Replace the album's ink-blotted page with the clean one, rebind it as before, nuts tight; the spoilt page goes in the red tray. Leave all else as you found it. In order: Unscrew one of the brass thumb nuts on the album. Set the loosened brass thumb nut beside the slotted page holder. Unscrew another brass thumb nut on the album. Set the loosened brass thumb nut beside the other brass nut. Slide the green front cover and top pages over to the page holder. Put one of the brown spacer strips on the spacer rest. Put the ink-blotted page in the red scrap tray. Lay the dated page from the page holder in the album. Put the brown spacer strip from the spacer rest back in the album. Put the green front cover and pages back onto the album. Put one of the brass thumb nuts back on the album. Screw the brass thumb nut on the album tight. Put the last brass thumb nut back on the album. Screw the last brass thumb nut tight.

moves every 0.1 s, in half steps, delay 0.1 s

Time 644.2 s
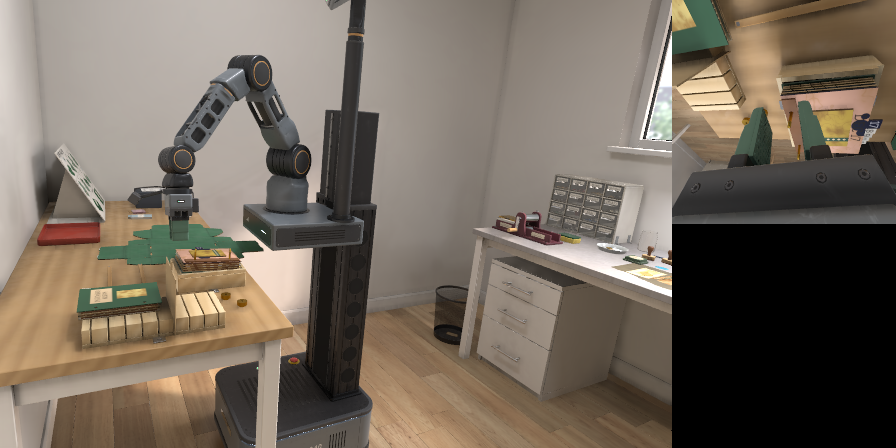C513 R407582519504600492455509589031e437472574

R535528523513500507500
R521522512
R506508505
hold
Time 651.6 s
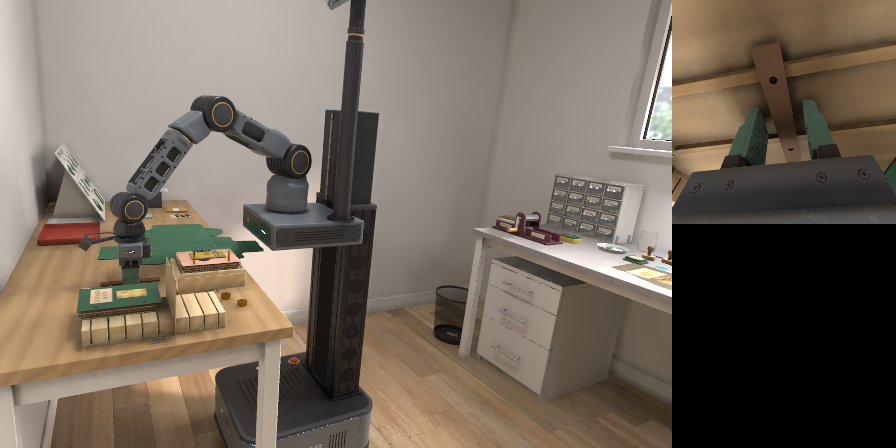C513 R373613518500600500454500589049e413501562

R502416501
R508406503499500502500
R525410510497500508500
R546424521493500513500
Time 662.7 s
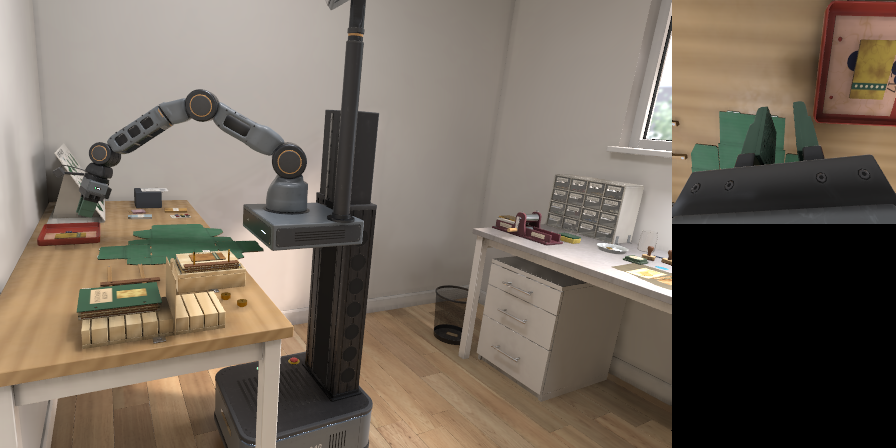C513 R311587579475595481434498575022e394495602

R573470422511482488500
R573472422508480489500
R575474421508480489500
R573476422509478491500
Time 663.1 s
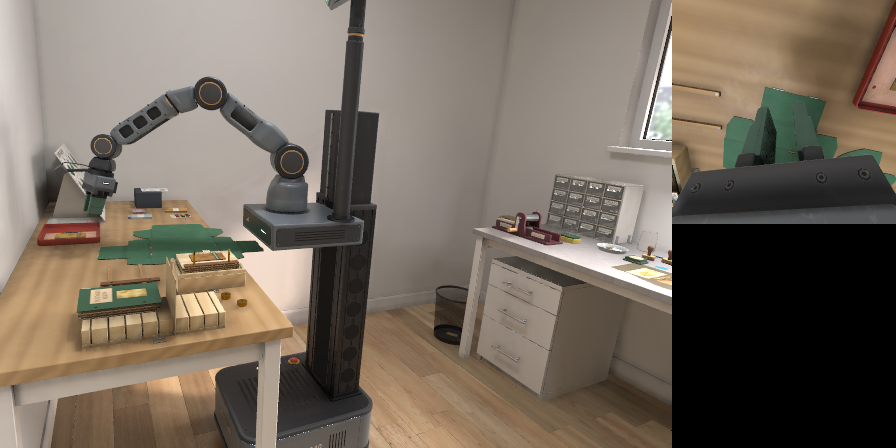C513 R327581563485598485424498565022e402487594

R575478421509476491500
R576482422507476493500
R575484421506476495500
R575486421506474495500
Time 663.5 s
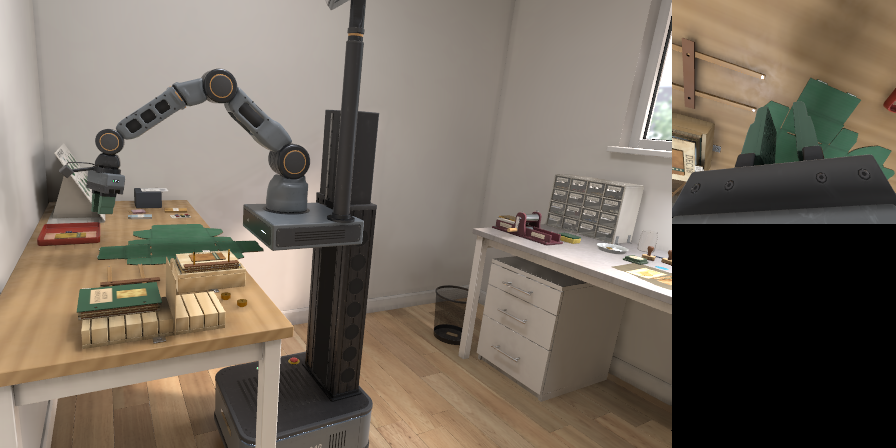C513 R343577546492599489414498551022e410482586

R575490421505472496500
R573492420504470498500
R575492421504470498500
R575494421506470499500
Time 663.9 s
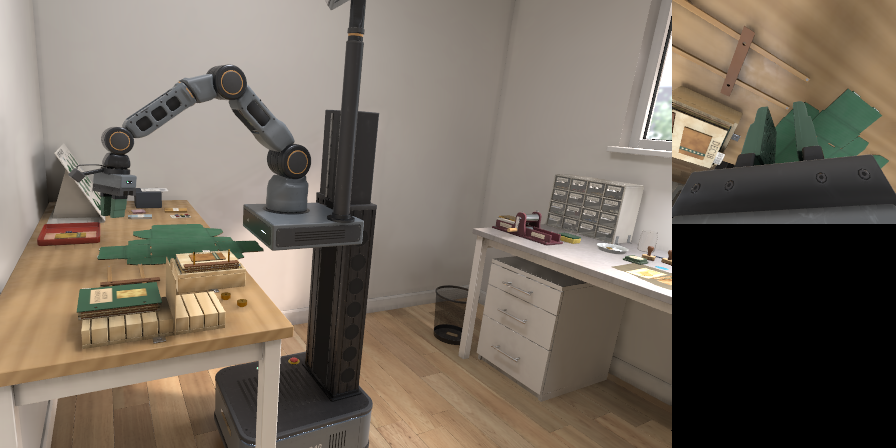C513 R359574529495600492405498531022e417480579

R575494421506470499500
R576494419504470498500
R573494420503470500500
R575494421503468500500
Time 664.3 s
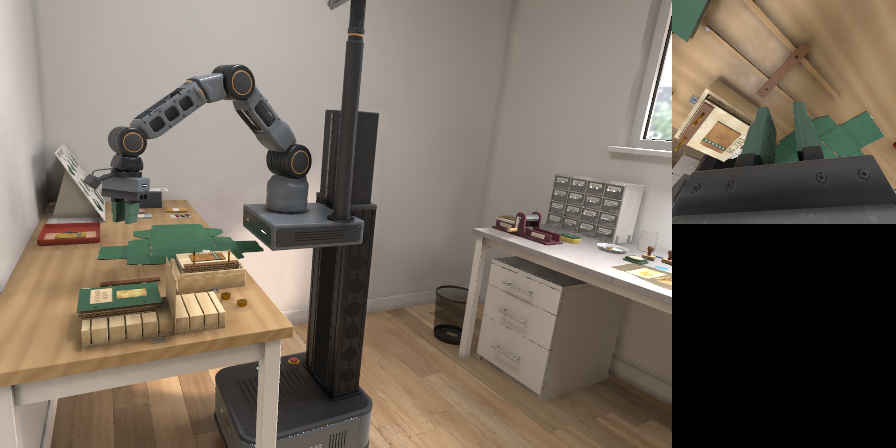C513 R375573512497600495400498509022e424481571

R575494421504470498500
R575494421504470498500
R573496420504470498500
R573496420503470500500
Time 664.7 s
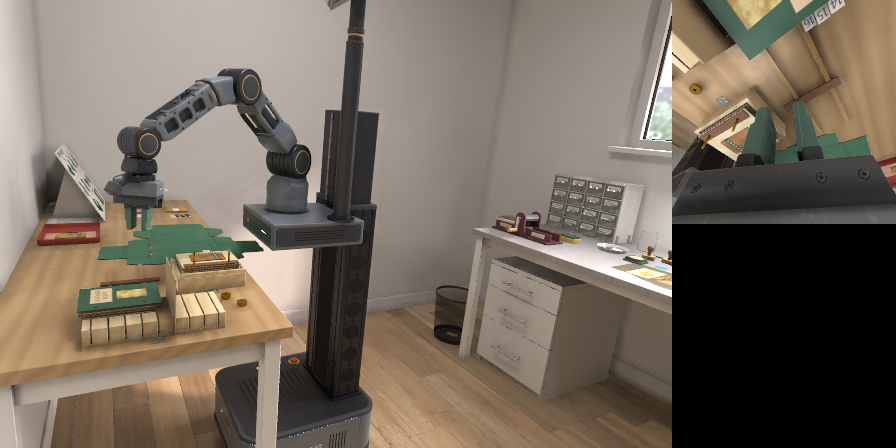C513 R391572495499600498401499487022e430485562

R575498421503472500500
R575500421503472500500
R573504422501474498500
R573508420500474500500
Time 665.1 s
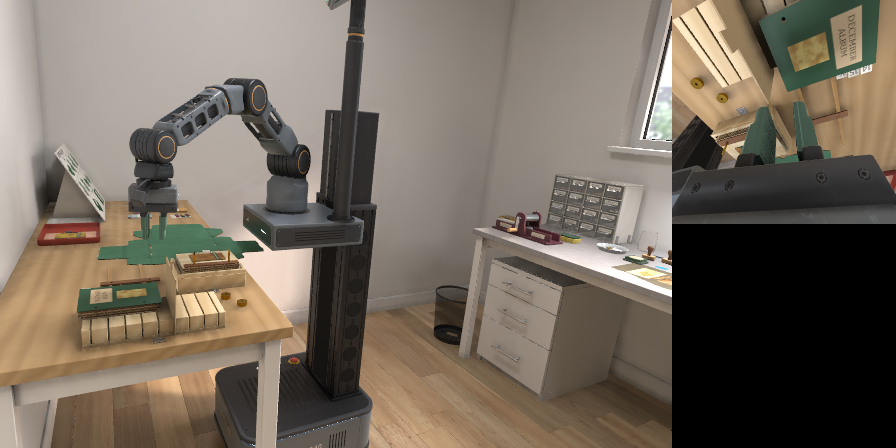C513 R407572478499600500406499466022e436493553

R566510429500478500500
R553510444500484500500
R532506466498490499500
R513502485
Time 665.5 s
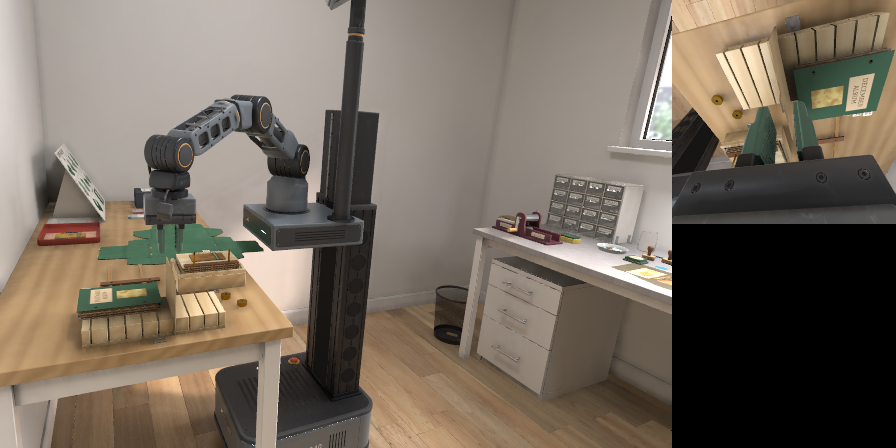C513 R418574466499600500411499455022e441502545

hold
hold
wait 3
R497500500
hold
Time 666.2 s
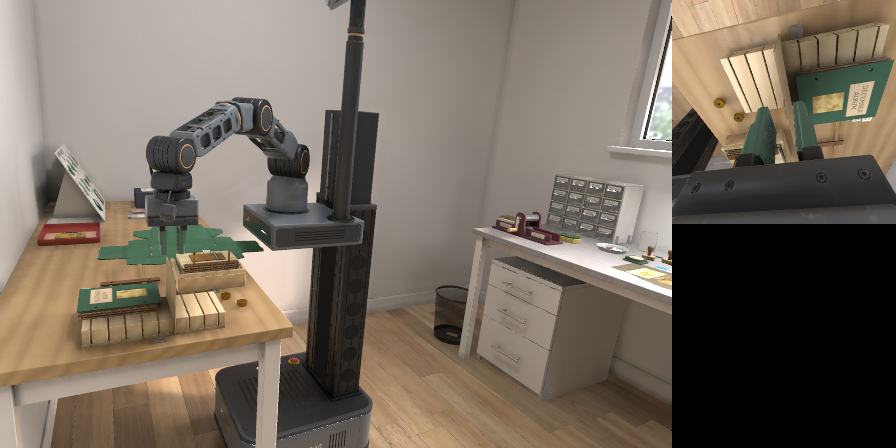C513 R418574466500600500411500454022e441503545

hold
hold
R501514498
R502530497500500503500
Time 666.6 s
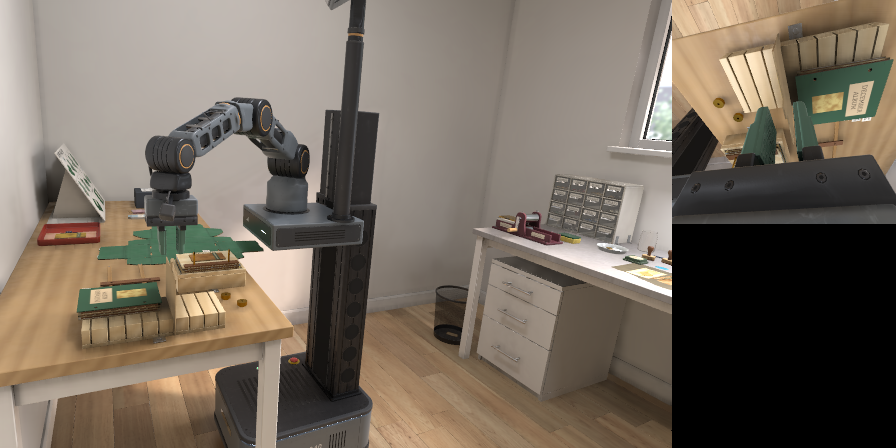C513 R418575466500600499411500454022e441503545

R502534497
R501528498
R500524500
R500522500500500500478
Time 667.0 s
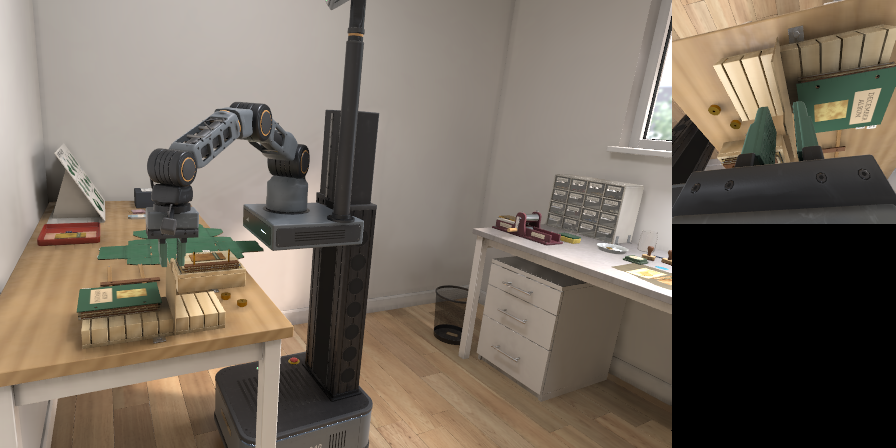C513 R418582465499600500411499454022e441506544

R500514500
R500508500
hold
hold
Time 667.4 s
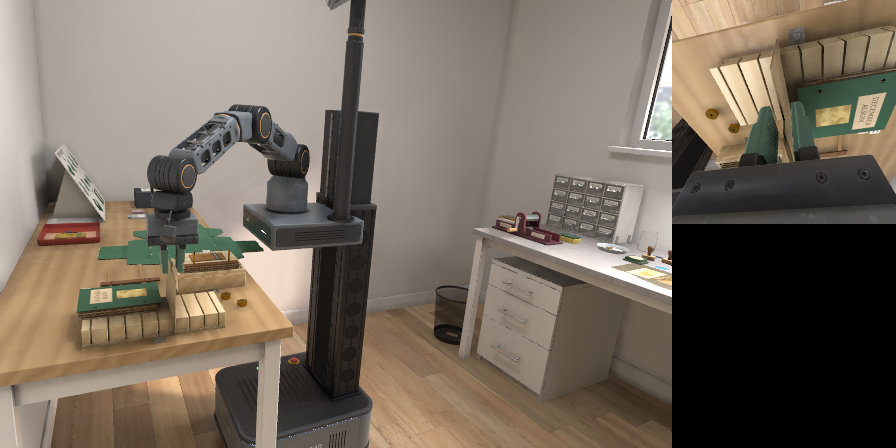C513 R418584465499600500411499455009e441507543

hold
hold
hold
hold
R500474500
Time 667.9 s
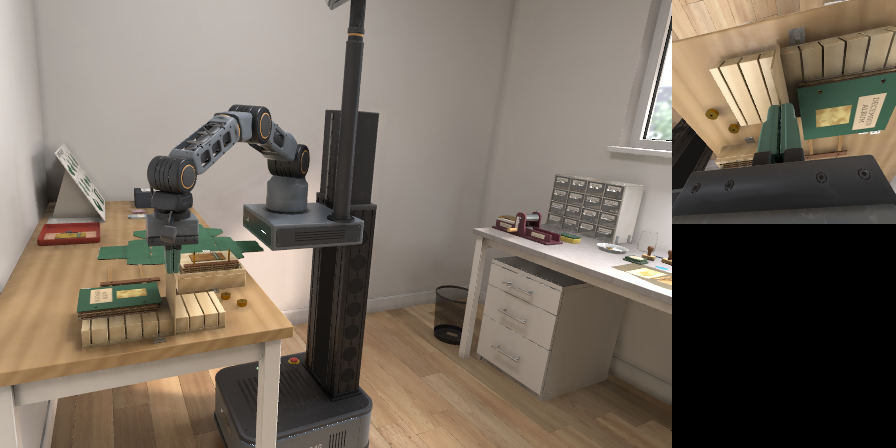C513 R419584465499600500411499454001e441507543

R499446502
R501426506500502497500
R501426516497506493500
R500450534494514481500
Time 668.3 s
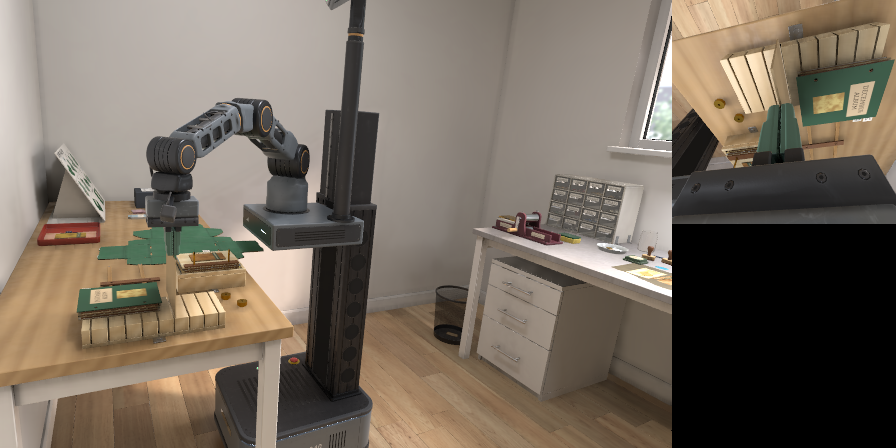C513 R419571466501600499410500456001e441500546

R499478556489522470500
R498494565489528465500
R498496565490528463500
R498496565490528463500
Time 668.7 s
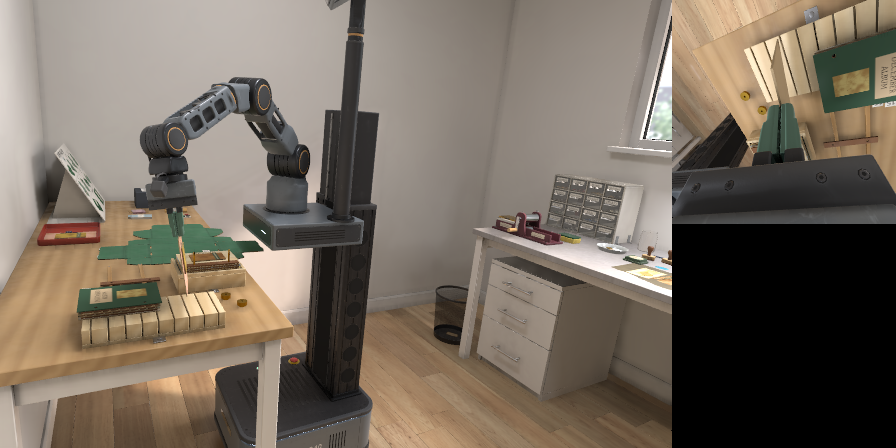C513 R418568479524597489406520473001e437487557

R498496565488528462500
R498494565488528462500
R498494565490528463500
R498494565490528463500
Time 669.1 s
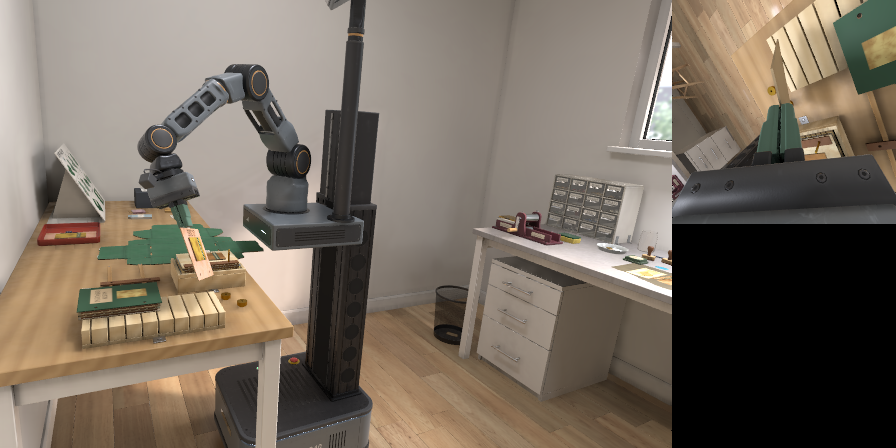C513 R418567493545585474411544490001e433478568

R496494564489526465500
R493496564489526465500
R493498564490528463500
R491502563488528462500
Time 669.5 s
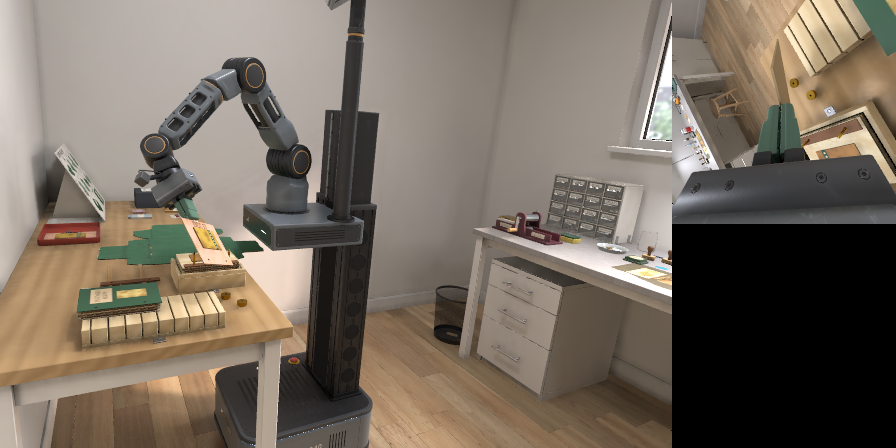C513 R417566507559569457425566503001e429474576

R489506563487526463500
R486514564490526463500
R483522564490528463500
R481528563490528463500
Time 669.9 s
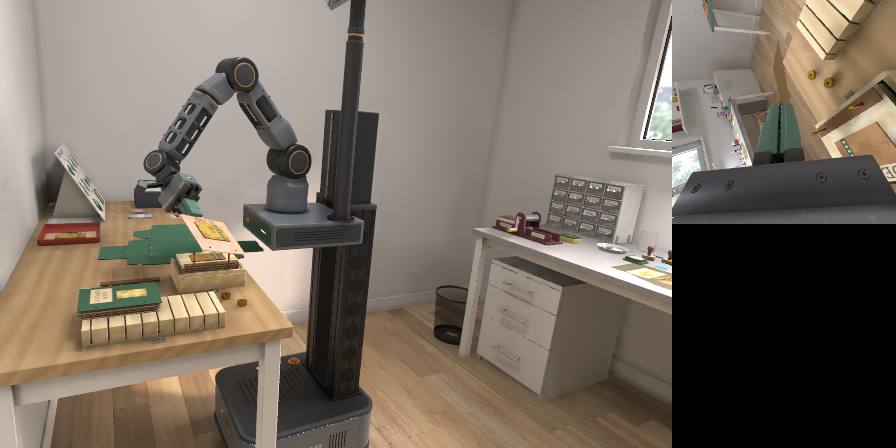C513 R414568520563547439447584510001e421476582

R480532565489528465500
R479534564489528465500
R479534564490526463500
R479534564490526463500
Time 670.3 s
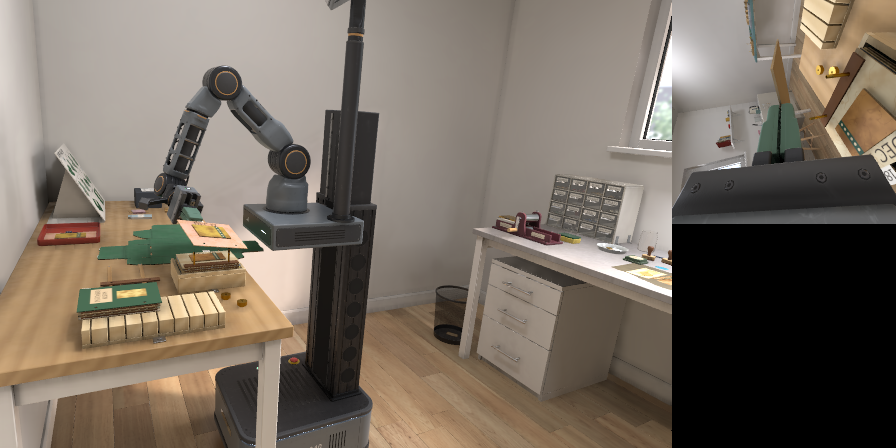C513 R410575534559525423474596511001e408483587

R478534561490526466500
R481532550491522471500
R487532538492516480500
R492534521497510488500
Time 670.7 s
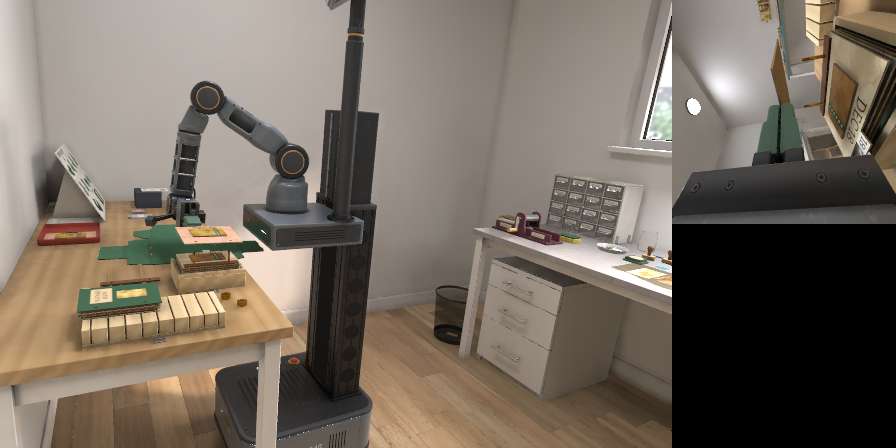C513 R406582545549508413496600507001e397494593

R496534509499504494500
R498522503
hold
R502500501500500500500
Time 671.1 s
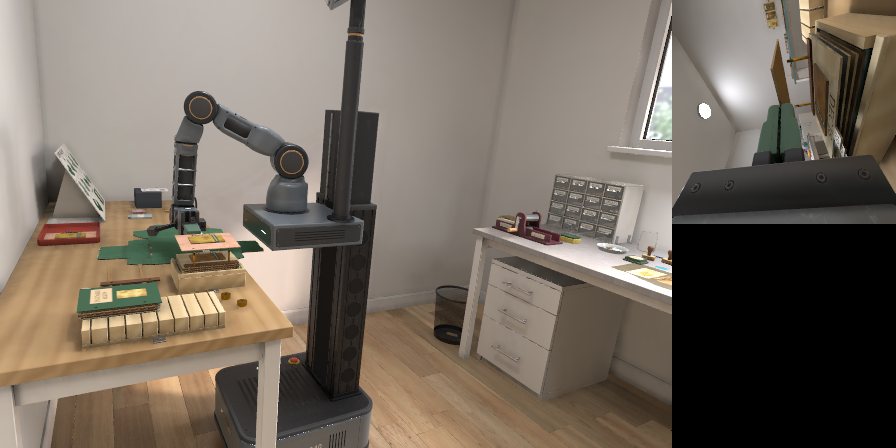C513 R405587546547506412499600506001e394499594

hold
hold
R500502500
R503504500
hold
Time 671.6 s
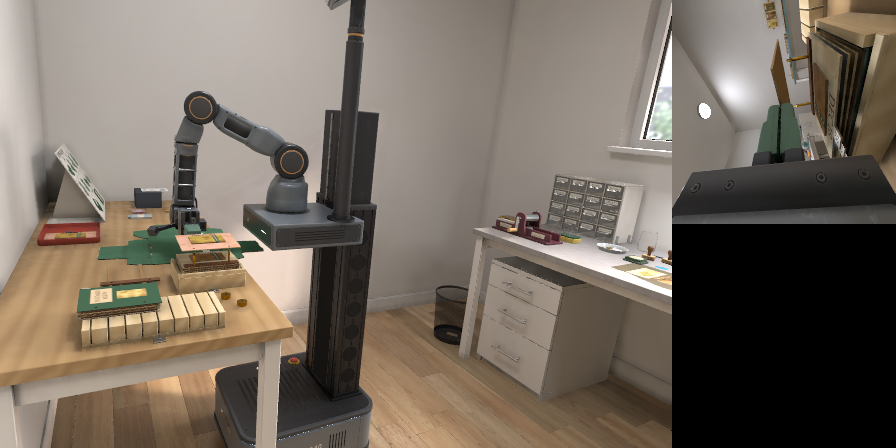C513 R405587546547506412499600506001e394500594

R502500501500502500500
hold
R500500500
hold
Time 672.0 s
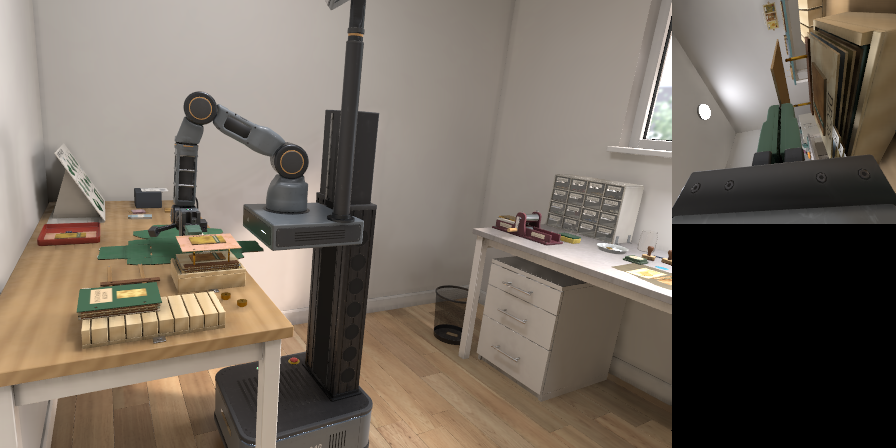C513 R406587546546506412499600506001e394500594

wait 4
R500506500
R500512500
R500518500
R502520501
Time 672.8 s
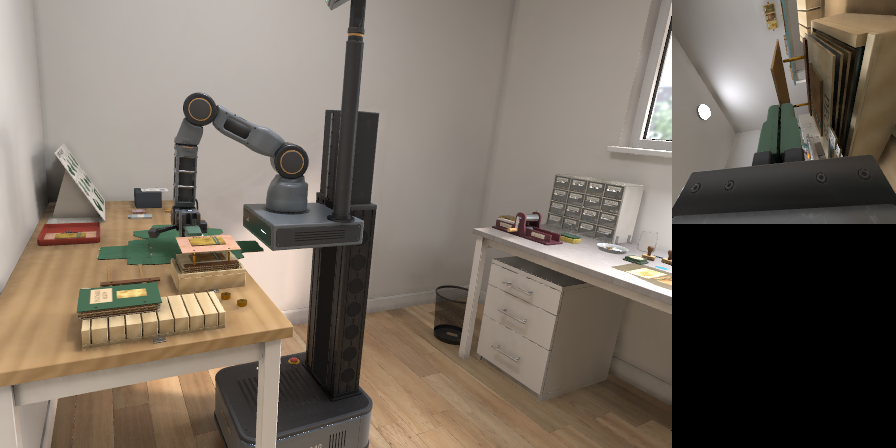C513 R406589546546506412499600506001e393502593

R500524500
R500528500
R500530500
R502528501
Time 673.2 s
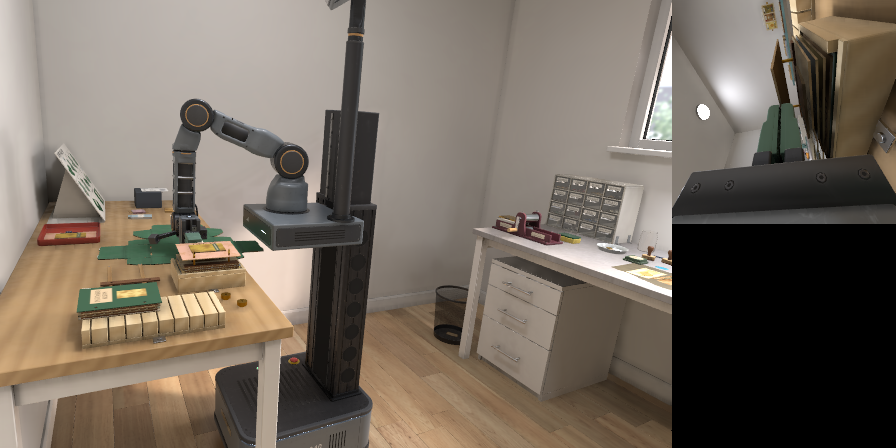C513 R406594546546506412499600506001e390507593

R500518500
hold
hold
hold
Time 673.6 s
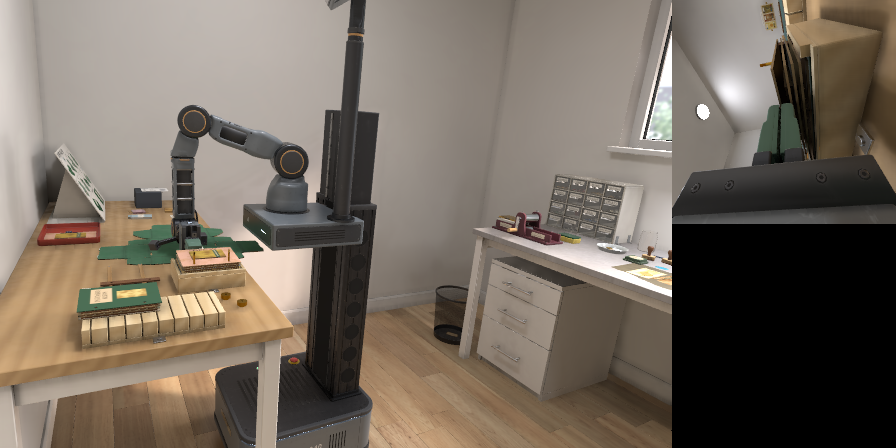C513 R406597546546506412499600506001e390510593

R500500500500500500521
hold
hold
hold
hold
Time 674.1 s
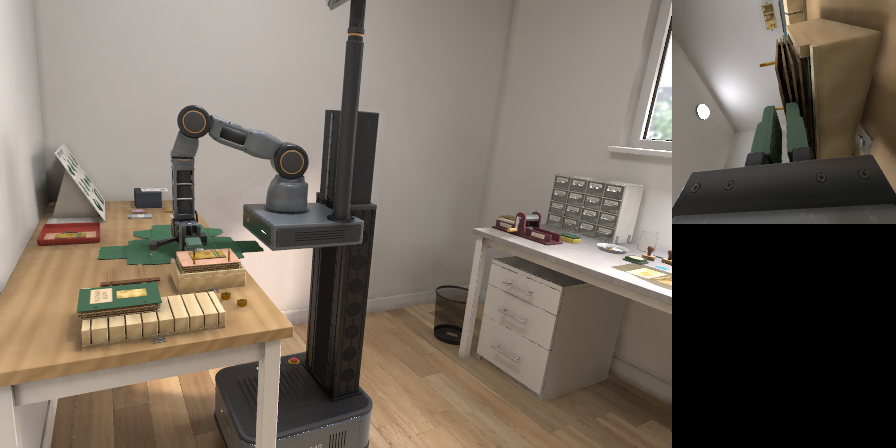C513 R406597546546506412499600506018e389510593

hold
R495500511
R484500533
R473498540508500503500
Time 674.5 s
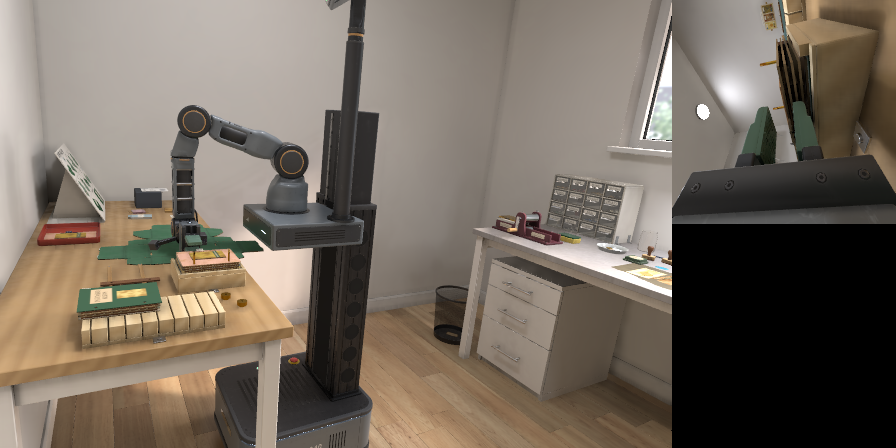C513 R404597549546506412499600506022e389510595

R467494528516500509500
R465488507525500513500
R463484493533500519500
R461482486541500522500
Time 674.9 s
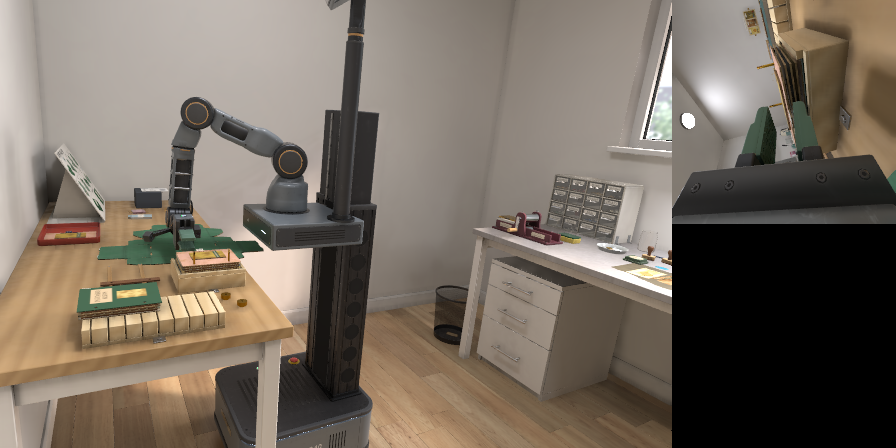C513 R397595552545525414490597523022e392500599

R459484485542500523500
R460486481542502523509
R463492473541502522500
R467502464541500522500
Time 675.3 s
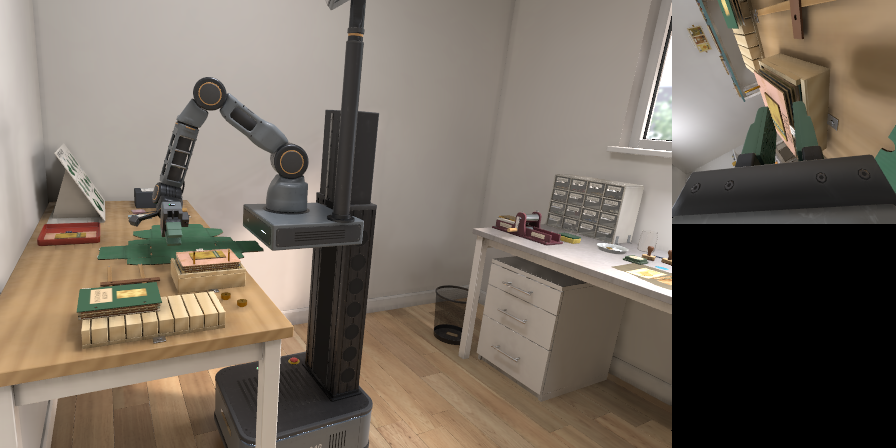C513 R388593548538557427474582551023e402486595

R470512456542500520500
R472516450544500522500
R474518447544500522500
R474518447542500520500
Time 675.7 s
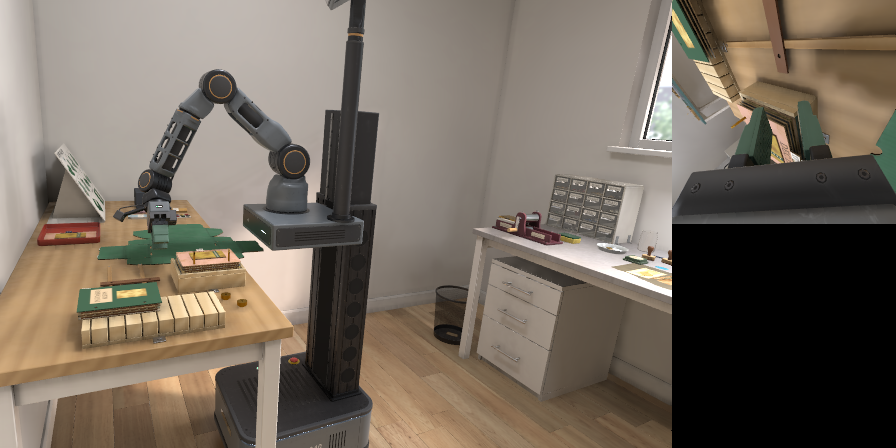C513 R382596538527582450462557573031e409483585

R476518448542500520500
R473516448542502523500
R473516448542502523500
R474516451542502520500
